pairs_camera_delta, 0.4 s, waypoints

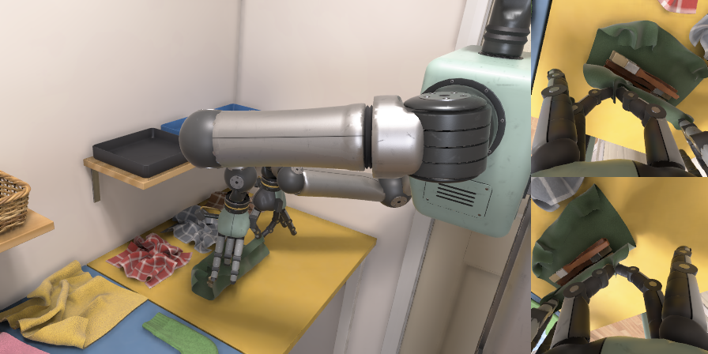R -5 156 1265, -14 89 44, 87 -10 48, 0, tips 0 -16 145, 23 84 143, 0 1 145, -23 87 141. L -92 204 1143, -15 88 44, 9 -44 90, 0, tips 0 3 144, 23 -84 143, 0 -15 145, -23 -78 145. Base. Camera 1549, 8 -91 -41

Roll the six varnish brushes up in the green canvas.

R: position x=-26 y=+8 z=+23 rotation rx=-1.3 ry=+7.0 rz=+2.7 thumb thumb_x=+0 thumb_y=+12 thumb_z=-5 index index_x=+0 index_y=+5 index_z=-3 middle middle_x=+0 middle_y=-14 middle_z=-7 ring ring_x=+0 ring_y=+0 ring_z=+0 | L: position x=-26 y=+8 z=+22 rotation rx=+0.6 ry=-6.3 rz=-4.2 grip=-1 thumb thumb_x=+0 thumb_y=-9 thumb_z=-4 index index_x=+0 index_y=-4 index_z=-3 middle middle_x=+0 middle_y=+10 middle_z=-3 ring ring_x=+0 ring_y=+0 ring_z=+0 | base forward=+0 left=+0 turn_left=+0.0
